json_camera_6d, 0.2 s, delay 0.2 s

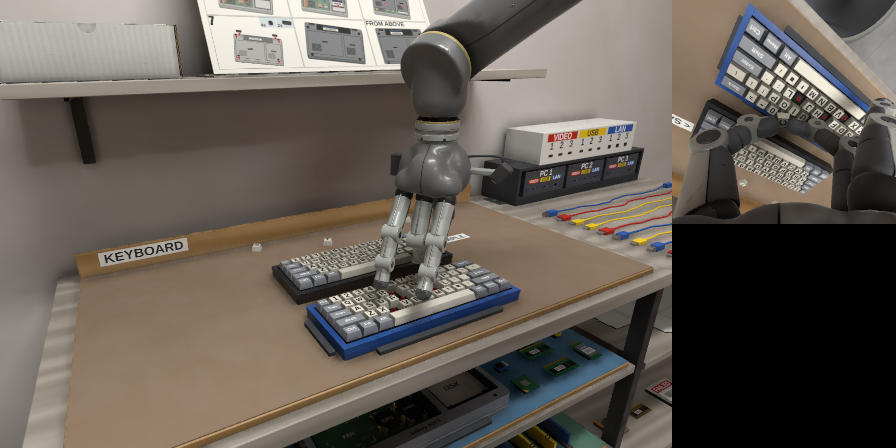R 142 48 654, 2 94 35, -50 31 -81, 7, tips 0 -17 158, 30 115 165, 0 13 160, -30 110 168. Base. Camera 352, -2 -94 -35
{"arm": {"position": [0.142, 0.048, 0.654], "rotation": [0.868, 0.157, -0.471, -0.497, 0.311, -0.810], "gripper": 0.007, "thumb": [0.000, -0.017, 0.158], "index": [0.030, 0.115, 0.165], "middle": [0.000, 0.013, 0.160], "ring": [-0.030, 0.110, 0.168]}, "base": [0.000, 0.000, 0.000]}

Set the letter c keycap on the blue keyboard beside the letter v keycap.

{"arm": {"position": [0.107, 0.071, 0.611], "rotation": [0.994, -0.053, 0.091, 0.104, 0.336, -0.936], "gripper": 0.000, "thumb": [0.000, -0.015, 0.157], "index": [0.030, 0.117, 0.163], "middle": [0.000, 0.011, 0.158], "ring": [-0.030, 0.110, 0.168]}, "base": [0.000, 0.000, 0.000]}
